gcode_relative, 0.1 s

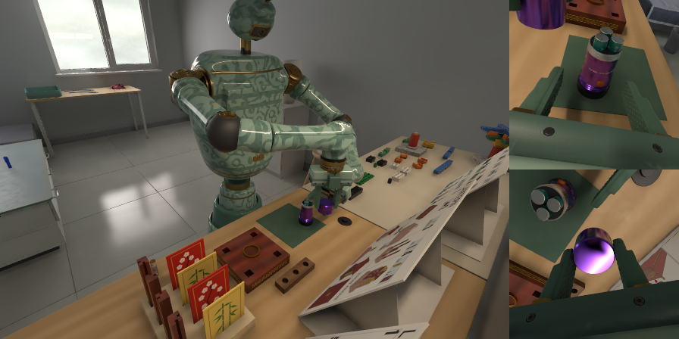R 511 -48 117, 1 1 -100, 66 75 1, 44. L 448 1 52, -5 -93 -36, -100 6 -1, 70. Base. Camera 824 -609 533, -67 59 -45, 66 76 1

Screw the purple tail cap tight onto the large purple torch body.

T1 G91 G1 X-15.4 Y-1.0 Z8.4 A0.0 B-0.2 C2.3 S34.7
